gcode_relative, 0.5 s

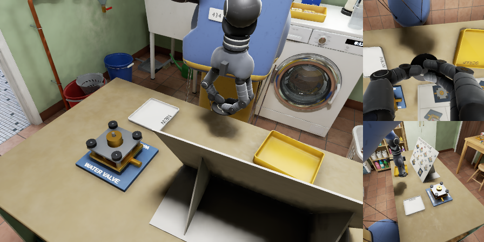R 525 84 126, -1 -1 -100, 27 96 -1, 1, tips 0 -14 158, 15 8 159, -15 11 160. Camera 1090 161 552, -71 -25 -66, -36 93 3

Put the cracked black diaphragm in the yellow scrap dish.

G91 G1 X16.8 Y117.6 Z0.6 A0.0 B0.0 C0.0 S0.0
